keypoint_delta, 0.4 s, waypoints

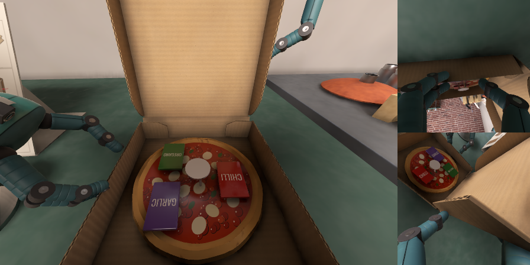R 114 23 317, -57 82 -1, -62 -42 67, 55, tips 0 -37 145, 12 35 147, -12 36 147. L -144 168 134, 68 72 13, -2 -16 99, 53, tips 0 36 145, 12 -35 146, -12 -33 147. Base. Head -1 38. Camera 233, 0 62 79, 100 0 0

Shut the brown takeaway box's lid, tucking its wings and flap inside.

R498499455505503511496496496t500500500i500501500m500499500 L497506501498499507498502495t500500500i500500500m500487502 B500500500
